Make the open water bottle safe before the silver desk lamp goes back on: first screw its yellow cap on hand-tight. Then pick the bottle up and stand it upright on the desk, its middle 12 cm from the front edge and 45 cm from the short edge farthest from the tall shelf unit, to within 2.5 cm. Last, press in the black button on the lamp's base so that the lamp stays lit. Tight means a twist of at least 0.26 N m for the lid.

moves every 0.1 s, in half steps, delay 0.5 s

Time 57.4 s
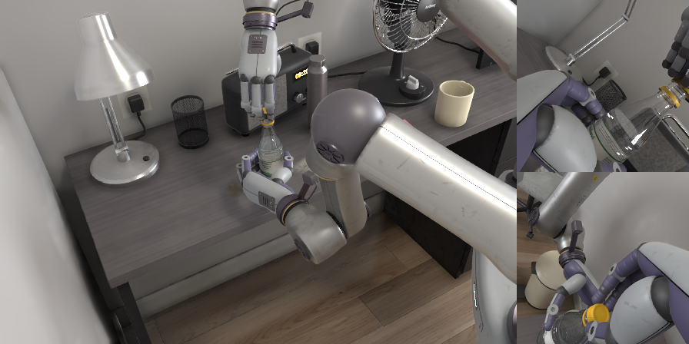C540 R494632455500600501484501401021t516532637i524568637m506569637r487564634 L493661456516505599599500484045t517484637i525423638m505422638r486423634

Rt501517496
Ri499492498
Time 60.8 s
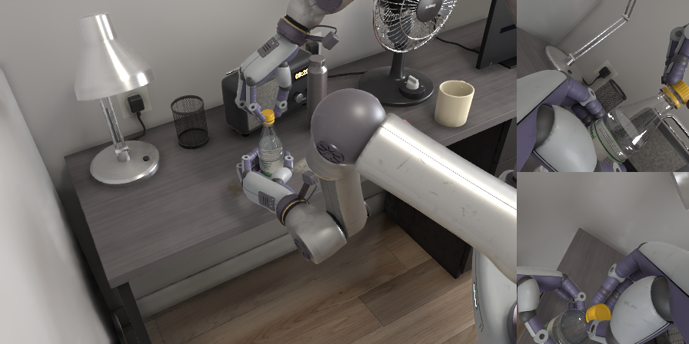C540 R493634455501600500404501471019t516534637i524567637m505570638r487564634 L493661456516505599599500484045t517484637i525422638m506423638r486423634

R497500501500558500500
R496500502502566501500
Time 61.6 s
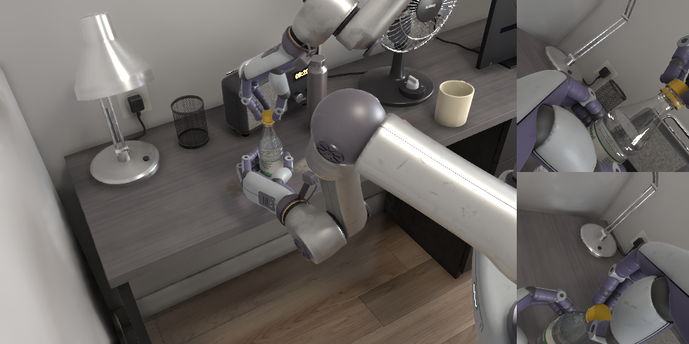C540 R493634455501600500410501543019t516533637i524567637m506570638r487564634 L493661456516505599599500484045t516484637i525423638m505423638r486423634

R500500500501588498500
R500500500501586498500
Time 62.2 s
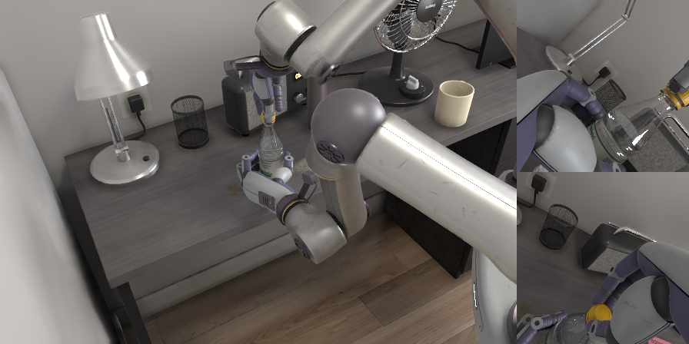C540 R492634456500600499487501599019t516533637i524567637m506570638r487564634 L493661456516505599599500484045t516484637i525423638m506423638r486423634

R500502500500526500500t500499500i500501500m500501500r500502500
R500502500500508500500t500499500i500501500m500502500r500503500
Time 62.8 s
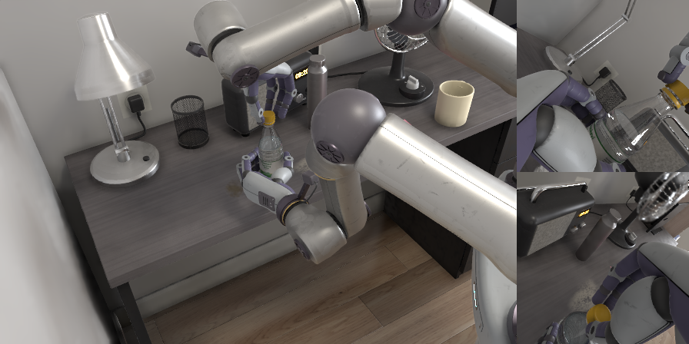C540 R492634456499600499562501578023t515531637i524569637m506571638r487564634 L493661456516505599599500484045t516484637i525423638m506423638r486423634

R501500496498438499500t500499500m500501500
R501500496498420499500
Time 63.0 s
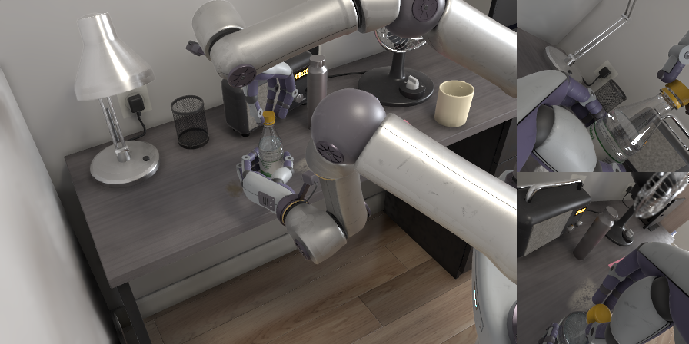C540 R492634456499600500563501577024t515530637i524569637m506572638r487566634 L493661456516505599599500484045t516484637i525423638m505423638r486423634

R502500497499412502500
R502500497499410502500
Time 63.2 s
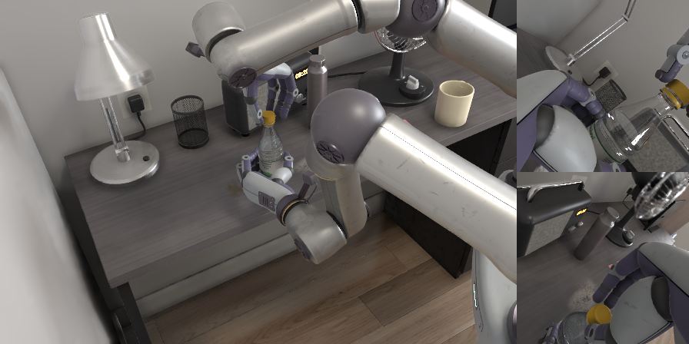C540 R493635456500600500561500579031t516527637i524573637m505576638r486571634 L493661456516505599599500484045t516484637i525423638m505423638r486423634

R502500497499412502500
R502500497499410502500
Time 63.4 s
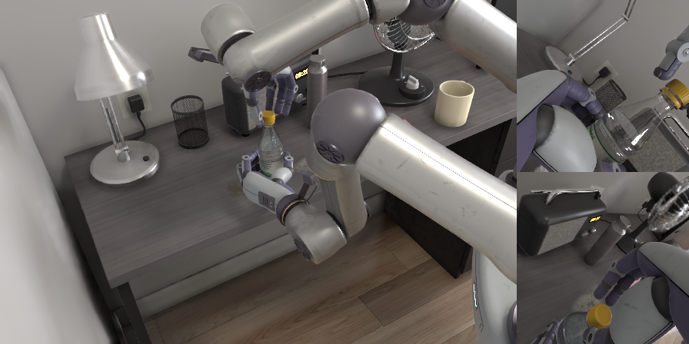C540 R492635456500600500545500589038t516524637i525578637m505579637r486577634 L493661456516505599599500484045t516484637i525423638m506423638r486423634

R501502498499410502500
R503500499497410501500
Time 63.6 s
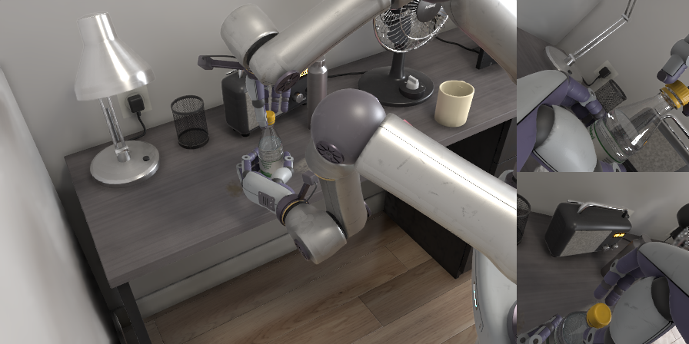C540 R493635456501600499514501599037t516525637i525578637m506578638r486579634 L493661456516505599599500484045t516484637i525423638m506423638r486423634

R502500501498410499500
R502500501499414502500t500505500i500499501m500497500r500496500
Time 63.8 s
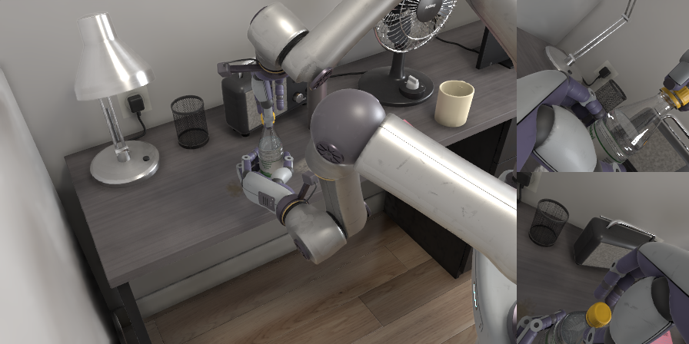C540 R493635455500600500480501598037t516525637i525578637m505578638r486579634 L493661456516505599599500484045t516484637i525423638m506423638r486423634

R502500501499430502500t500510500i499494501m500492500r501491500
R501498503497450501500t500507500i499489500m500489500r501489500
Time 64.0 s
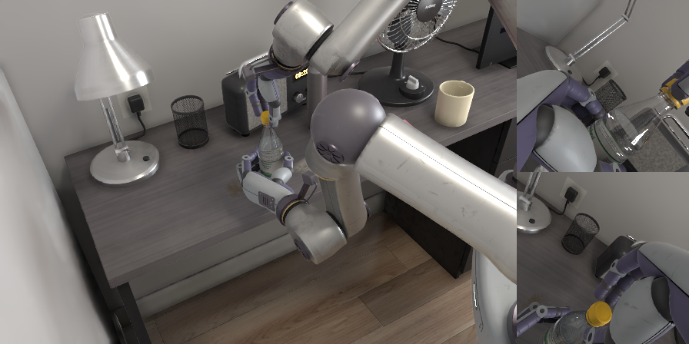C540 R493635455500600500449500586037t516525637i525578637m506578638r486579634 L493661456516505599599500484045t516484637i525423638m506423638r486423634

R498500503497474501500t500506500i499494500m500495500r501494499
Rt500501499m500499499r500495499
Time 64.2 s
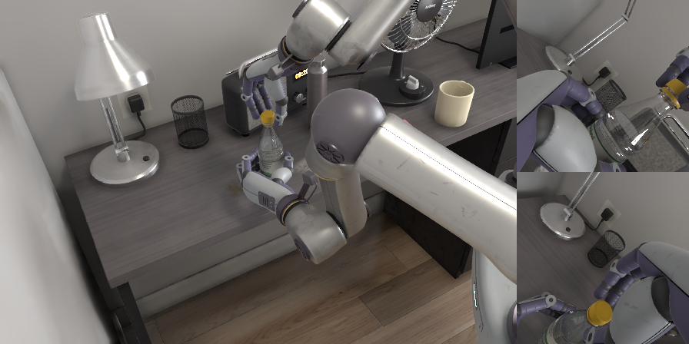C540 R493635455501600500423501564037t516525637i525578637m505578638r486579634 L493661456516505599599500484045t516484637i525423638m506423638r486423634

Rt501516495i500494498m500497498
Rt503527490i499486495m500493497r500498500
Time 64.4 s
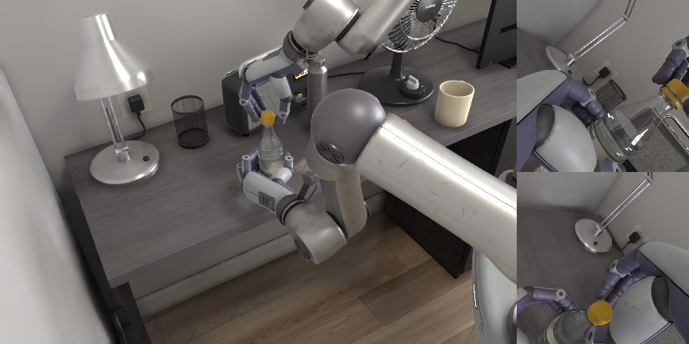C540 R494636455501600500407501537033t516528637i525577638m505576638r486576634 L493661456516505599599500484045t516484637i525423638m506423638r486423634

Rt504535485i498480492m500489495
Rt503530488i499482493m500489496 Lt502480497i500510498r499503499
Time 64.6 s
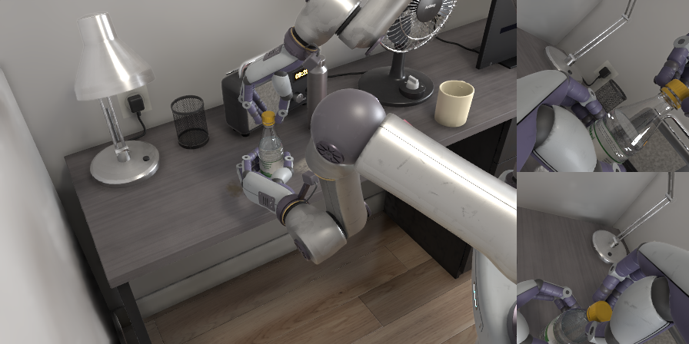C540 R494635455501600500402501522023t516532637i524570638m506571638r487569634 L493661456516505599599500484045t516484637i525423638m506423638r486423634

R500500500500504500500t502523492i499486495m500492497
R500500500500520500500 Li500510498r499502499
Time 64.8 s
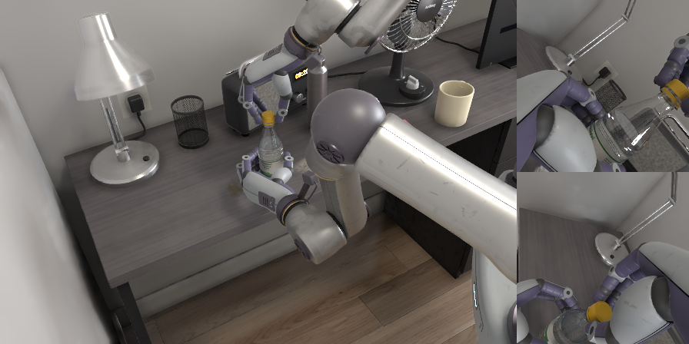C540 R493635455501600500402501520023t517532637i524571639m506571638r487567633 L493661456516505599599500484045t516484637i525423638m506423638r486423634

R500500500500540500500
R498500499500562500500 Li500510498r499502500
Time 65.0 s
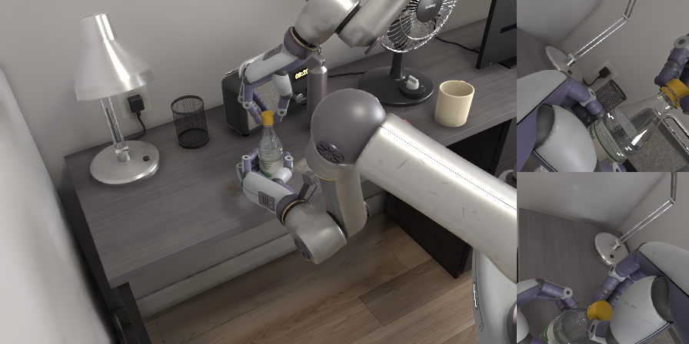C540 R493636455501600500402501520020t517535636i524570638m505571638r487566633 L493661456516505599599500484045t517484637i525423638m506423638r486423634

R498500499500576500500t503524491i499485495m500491496 Lt501479497i500510498r499502500
R498500499503580499500t503527489i499483494m500490496
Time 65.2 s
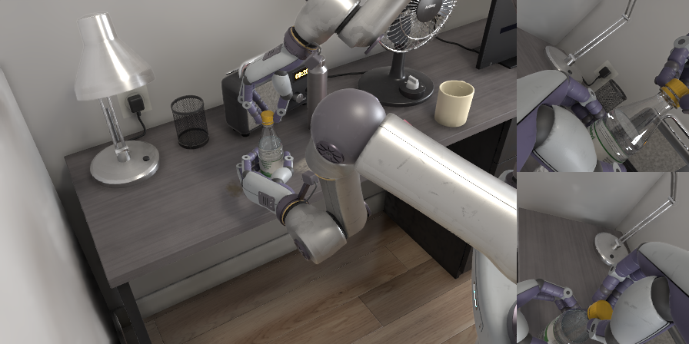C540 R493636455501600500402501521019t516535636i524570638m506571638r487566633 L493661456516505599599500484045t517484637i525423638m506423638r486423633

R497500501503582499500t504531487i498481493m500488495
R497500501501580498500t504532486i498480492
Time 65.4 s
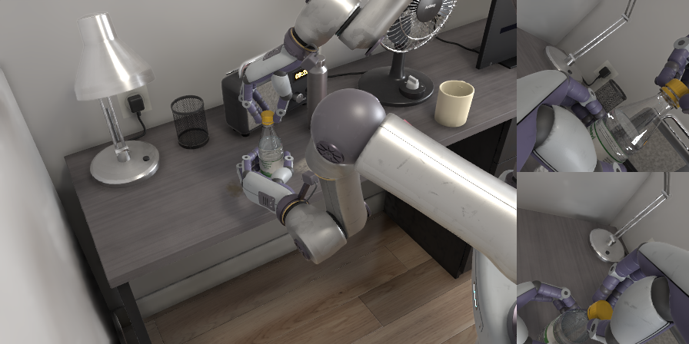C540 R493636455501600499405501531020t516535636i524570638m505571638r487566633 L493661456516505599599500484045t517484637i525423638m505423638r486423633

R498500499501576498500
R498500499501570498500 Lt501480497i500510498r499503499
